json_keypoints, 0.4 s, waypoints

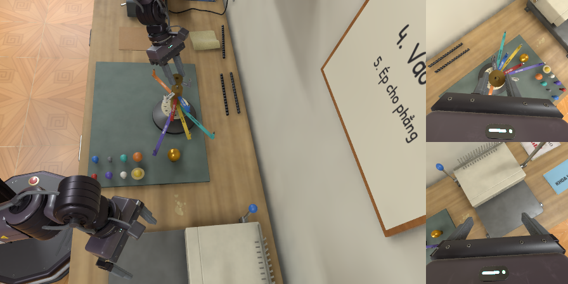R 596 -125 281, 48 -5 -88, -10 -99 0, 110. L 531 403 231, 46 -20 -87, -40 -92 0, 36. Base. Camera 672 -252 984, 3 52 -85, 96 22 16
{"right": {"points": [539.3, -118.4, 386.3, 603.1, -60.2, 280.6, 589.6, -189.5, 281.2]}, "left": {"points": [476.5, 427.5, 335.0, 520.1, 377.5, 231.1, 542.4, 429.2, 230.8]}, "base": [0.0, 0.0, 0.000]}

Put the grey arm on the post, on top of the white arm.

{"right": {"points": [539.4, -118.4, 386.2, 603.3, -60.3, 280.4, 589.7, -189.6, 281.1]}, "left": {"points": [479.0, 429.6, 332.1, 526.7, 386.6, 228.4, 543.1, 427.5, 228.3]}, "base": [0.1, -0.1, 0.000]}
